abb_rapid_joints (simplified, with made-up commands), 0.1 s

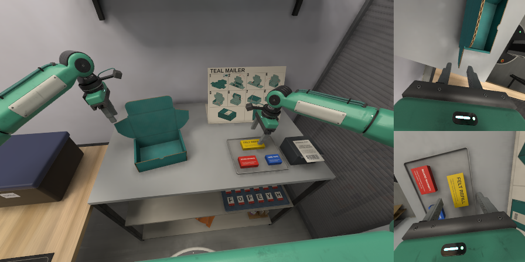R joints 80 57 -90 95 89 -77 -51, 603 -338 86, 1 13 -99, 100 -2 1, 86. L joints 76 45 -65 89 88 -101 -36, 643 275 218, -3 -15 -99, -98 -20 6, 39. Torso joints 633. Base. Head -6 46. Camera 136 -8 625, 69 -7 -72, -10 -100 0
T_ROB_R: MoveAbsJ [79.5,57.4,-90.0,95.4,89.0,-76.6,-51.4], v10, fine, tool0;
T_ROB_R: g_MoveTo 85.5;
T_ROB_L: MoveAbsJ [76.5,45.5,-64.7,89.1,87.5,-100.6,-36.5], v10, fine, tool0;
T_ROB_L: g_MoveTo 39.1;
Set_torso [632.8];
Set_base [0.0,0.0,0.0];
Set_head [-5.7,45.8];

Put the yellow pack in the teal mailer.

T_ROB_R: MoveAbsJ [79.0,56.9,-91.9,95.4,87.8,-74.5,-51.7], v80, fine, tool0;
T_ROB_R: g_MoveTo 65.5;
T_ROB_L: MoveAbsJ [76.4,45.4,-64.7,89.1,87.5,-100.5,-36.5], v10, fine, tool0;
Set_base [0.1,0.0,0.0];
Set_head [-5.6,45.8];
